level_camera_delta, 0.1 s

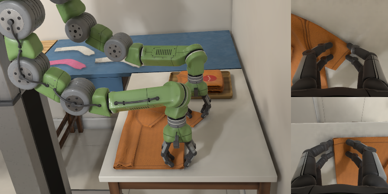R 43 765 942, 0 100 0, -100 0 10, 32, tips 18 -24 147, 18 24 146, -18 24 147, -18 -24 146. L 139 764 1235, 0 100 1, 99 0 -10, 35, tips 18 25 147, 18 -25 147, -18 -25 146, -18 25 146. Base. Camera 1562, -4 48 88, 100 9 0

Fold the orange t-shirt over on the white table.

R500503500500500500501t500500500i500500500m500500500r500500501 L499506500500500500501t500500500i500499500m500500500r500500500 B500500500
